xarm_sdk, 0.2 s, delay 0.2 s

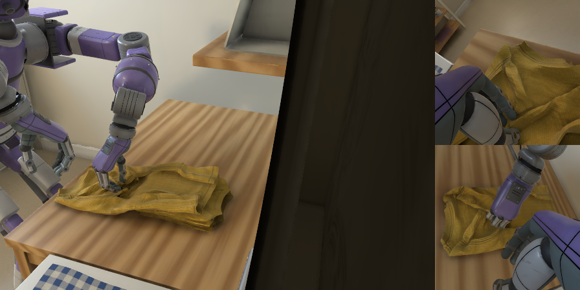R 461 -246 163, -12 -18 -98, 55 80 -22, 30, tips 15 24 124, 21 70 125, 4 70 125, -12 70 122. L 507 -78 31, 10 23 -97, 36 90 25, 12, tips 15 -32 124, 21 -59 126, 4 -58 126, -12 -61 122. Base. Camera 1044 -708 592, -32 81 -49, 92 38 3
right.set_servo_cartesian([460.6, -245.8, 162.6, -167.5, 0.0, 145.5])
right.set_gripper_position(269)
right.move_thumb(14.9, 24.2, 124.2)
right.move_index(20.7, 69.7, 125.1)
right.move_middle(3.9, 69.6, 125.2)
right.move_ring(-12.5, 69.9, 121.8)
left.set_servo_cartesian([507.5, -77.9, 31.3, 165.5, 0.2, 158.2])
left.set_gripper_position(105)
left.move_thumb(15.3, -31.8, 124.4)
left.move_index(21.0, -59.1, 125.7)
left.move_middle(3.8, -58.4, 125.7)
left.move_ring(-12.4, -60.9, 121.5)
base.move(0.0, 0.0, 0.0)

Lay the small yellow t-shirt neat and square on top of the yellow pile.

right.set_gripper_position(270)
right.move_thumb(15.0, 23.6, 124.2)
right.move_index(20.7, 69.8, 124.9)
right.move_middle(3.8, 69.5, 125.2)
right.move_ring(-12.1, 70.2, 121.5)
left.set_servo_cartesian([508.7, -72.6, 30.5, 158.0, 0.0, 158.2])
left.set_gripper_position(5)
left.move_thumb(15.4, -38.6, 124.4)
left.move_index(21.0, -49.6, 125.3)
left.move_middle(3.7, -48.8, 125.3)
left.move_ring(-12.4, -52.9, 121.6)
base.move(0.1, 0.0, 0.0)
